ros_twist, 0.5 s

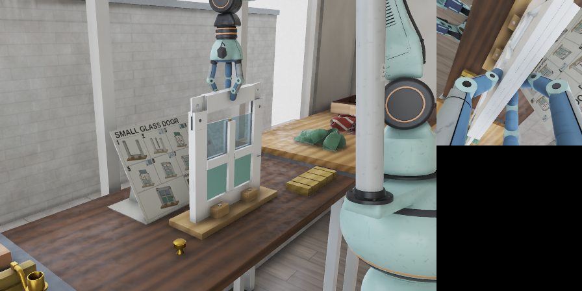R 367 227 359, -5 0 -100, 96 26 -5, 22, tips 0 -18 150, 10 15 145, -16 15 147. Base. Camera -501 882 525, 78 -56 -28, -58 -81 1

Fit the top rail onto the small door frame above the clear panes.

twist: {linear: {x: -0.001, y: 0.000, z: 0.001}, angular: {x: -0.01, y: 0.00, z: -0.02}}
gripper: {position: 0.008}
thumb: {thumb_x: 0.000, thumb_y: 0.000, thumb_z: 0.000}
index: {index_x: 0.000, index_y: 0.000, index_z: 0.000}
middle: {middle_x: 0.000, middle_y: 0.000, middle_z: 0.000}
cmd_vel: {linear: {x: 0.000, y: 0.000}, angular: {z: 0.000}}
